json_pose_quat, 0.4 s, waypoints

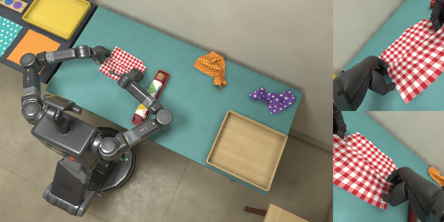R 529 -96 25, -5 5 -100, 100 -4 -5, 34, tips 15 22 124, 21 72 125, 4 71 125, -13 71 122, -28 73 109. L 570 132 25, -6 -3 -100, -95 32 5, 34, tips 15 -22 124, 21 -71 125, 4 -71 125, -12 -71 122, -28 -72 109. Base. Camera -3 -558 1626, 26 11 -96, 42 -91 1
{"right": {"position": [0.529, -0.096, 0.025], "rotation": [0.034, -0.721, -0.692, -0.001], "gripper": 0.034, "thumb": [0.015, 0.022, 0.124], "index": [0.021, 0.072, 0.125], "middle": [0.004, 0.071, 0.125], "ring": [-0.013, 0.071, 0.122], "little": [-0.028, 0.073, 0.109]}, "left": {"position": [0.570, 0.132, 0.025], "rotation": [0.033, 0.584, -0.811, -0.004], "gripper": 0.034, "thumb": [0.015, -0.022, 0.124], "index": [0.021, -0.071, 0.125], "middle": [0.004, -0.071, 0.125], "ring": [-0.012, -0.071, 0.122], "little": [-0.028, -0.072, 0.109]}, "base": [0.000, 0.000, 0.000]}

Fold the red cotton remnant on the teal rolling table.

{"right": {"position": [0.533, -0.097, 0.027], "rotation": [0.032, -0.721, -0.693, -0.006], "gripper": 0.038, "thumb": [0.015, 0.020, 0.124], "index": [0.021, 0.074, 0.125], "middle": [0.004, 0.073, 0.125], "ring": [-0.013, 0.074, 0.122], "little": [-0.028, 0.076, 0.109]}, "left": {"position": [0.574, 0.131, 0.026], "rotation": [0.031, 0.583, -0.812, -0.002], "gripper": 0.037, "thumb": [0.015, -0.020, 0.124], "index": [0.021, -0.073, 0.125], "middle": [0.004, -0.074, 0.125], "ring": [-0.012, -0.074, 0.122], "little": [-0.027, -0.076, 0.109]}}
